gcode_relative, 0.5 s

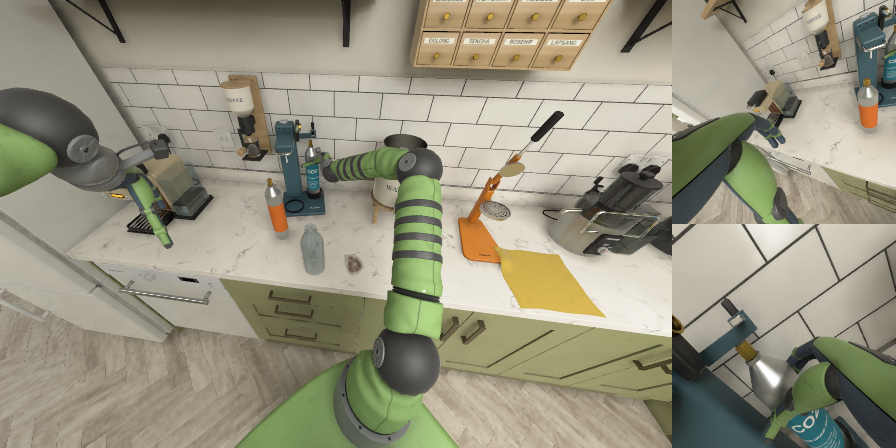R 866 -517 1118, 87 28 -41, 31 -95 2, 64, tips 15 4 147, 23 81 144, 6 84 144. L 520 37 1318, 0 0 -100, -100 0 0, 118, tips 15 27 141, 23 -110 144, 6 -110 144. Camera 39 -51 1639, 57 -43 -70, -60 -80 0

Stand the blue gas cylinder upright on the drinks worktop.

T1 G91 G1 X-5.6 Y8.1 Z22.5 A-2.6 B-1.5 C0.0 S48.1
T2 G91 G1 X0.1 Y-0.1 Z0.0
